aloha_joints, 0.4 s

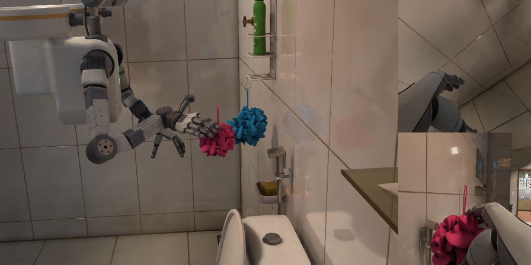R joints 0 30 -29 124 -61 -94 110, 432 -306 204, 75 -40 -53, 1 -79 61, 96, tips 16 -17 120, 22 107 124, 4 109 123, -12 105 122, -28 101 104. L joints 0 49 -63 134 -16 -78 76, 262 118 6, 0 0 -100, -100 0 0, 96, tips 15 12 123, 21 -106 124, 4 -106 125, -13 -107 122, -28 -104 102. Torso joints 550. Camera 338 -1730 627, 3 96 -28, 100 -4 -4
[-0.003, 0.854, -1.106, 2.343, -0.281, -1.356, 1.321, 1.00, 0.015, 0.012, 0.123, 0.021, -0.106, 0.124, 0.004, -0.106, 0.125, -0.013, -0.107, 0.122, -0.028, -0.104, 0.102, -0.006, 0.529, -0.505, 2.164, -1.065, -1.641, 1.925, 1.00, 0.016, -0.017, 0.120, 0.022, 0.107, 0.124, 0.004, 0.109, 0.123, -0.012, 0.105, 0.122, -0.028, 0.101, 0.104, 0.550]

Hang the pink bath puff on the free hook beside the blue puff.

[-0.003, 0.854, -1.106, 2.344, -0.281, -1.356, 1.321, 1.00, 0.015, 0.012, 0.123, 0.021, -0.106, 0.124, 0.004, -0.106, 0.125, -0.013, -0.107, 0.122, -0.028, -0.104, 0.102, 0.013, 0.294, -0.735, 2.176, -1.362, -1.702, 1.813, 0.99, 0.014, -0.010, 0.122, 0.021, 0.098, 0.126, 0.004, 0.106, 0.124, -0.012, 0.103, 0.123, -0.028, 0.101, 0.104, 0.550]
